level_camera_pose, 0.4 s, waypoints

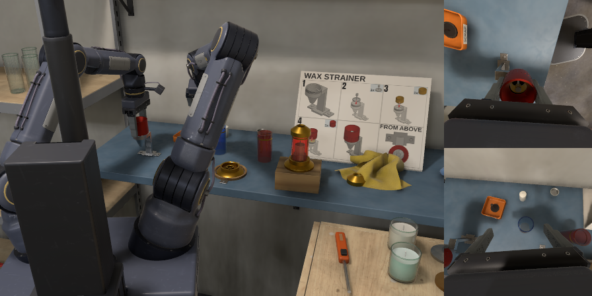R -54 502 1421, 6 85 53, 99 0 -12, 110. L -295 565 1394, -1 100 0, -29 0 -96, 58. Base. Camera 681, -1 42 91, 100 3 0
R487626605506585553599500488110 L426641599499600500471500404058 B500500500

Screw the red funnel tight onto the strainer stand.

R486626605 L426641599500600500408500460048
